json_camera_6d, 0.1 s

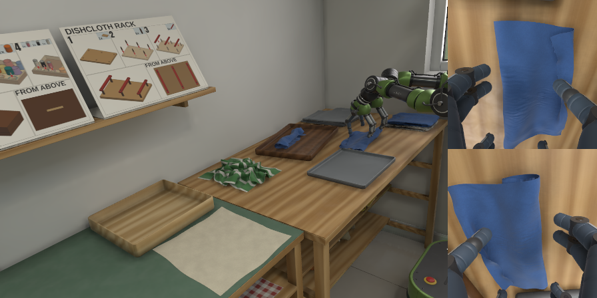R 716 -119 1694, 12 93 36, 70 18 -69, 75, tips 0 -47 146, 12 45 147, -12 45 147. L 627 -77 1615, 12 93 35, -69 -18 70, 75, tips 0 47 145, 12 -46 147, -12 -45 147. Base. Camera 635, -12 -93 -35
{"right": {"position": [0.716, -0.119, 1.694], "rotation": [0.706, -0.332, 0.626, 0.698, 0.176, -0.694], "gripper": 0.075, "thumb": [0.000, -0.047, 0.146], "index": [0.012, 0.045, 0.147], "middle": [-0.012, 0.045, 0.147]}, "left": {"position": [0.627, -0.077, 1.615], "rotation": [-0.712, 0.328, -0.621, -0.691, -0.176, 0.701], "gripper": 0.075, "thumb": [0.000, 0.047, 0.145], "index": [0.012, -0.046, 0.147], "middle": [-0.012, -0.045, 0.147]}, "base": [0.000, 0.000, 0.000]}

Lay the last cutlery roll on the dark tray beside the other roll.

{"right": {"position": [0.716, -0.116, 1.694], "rotation": [0.706, -0.331, 0.626, 0.698, 0.177, -0.694], "gripper": 0.076, "thumb": [0.000, -0.047, 0.146], "index": [0.012, 0.045, 0.147], "middle": [-0.012, 0.045, 0.147]}, "left": {"position": [0.629, -0.075, 1.614], "rotation": [-0.712, 0.327, -0.621, -0.692, -0.177, 0.700], "gripper": 0.075, "thumb": [0.000, 0.046, 0.145], "index": [0.012, -0.046, 0.147], "middle": [-0.012, -0.046, 0.147]}, "base": [0.000, 0.000, 0.000]}
